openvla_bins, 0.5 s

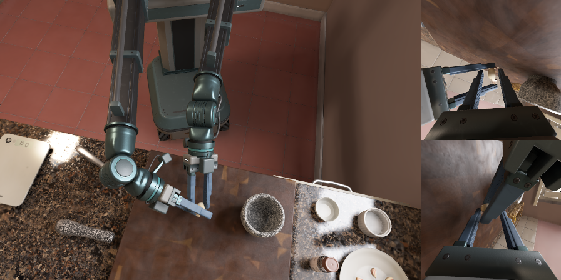R -24 189 687, 75 50 44, 56 -12 -82, 44. L -29 171 696, -4 98 17, 84 -6 55, 34. Camera 796, 6 -41 -91

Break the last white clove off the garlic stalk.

128 128 128 128 128 128 110 130 128 126 126 128 128 0
